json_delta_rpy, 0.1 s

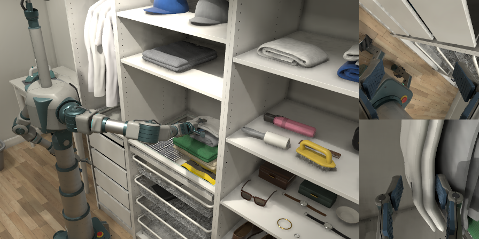R 697 -353 1155, 95 16 -29, -28 -4 -96, 49. L 211 298 680, 63 -27 -73, 56 -50 66, 96. Base. Camera -422 -1554 2133, 54 68 -50, 79 -62 0

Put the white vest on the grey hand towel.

{"right": {"position": {"x": -2.2, "y": -0.4, "z": 1.5}, "rotation": {"roll": 0.1, "pitch": 0.7, "yaw": 0.0}, "grip": 0.60}}
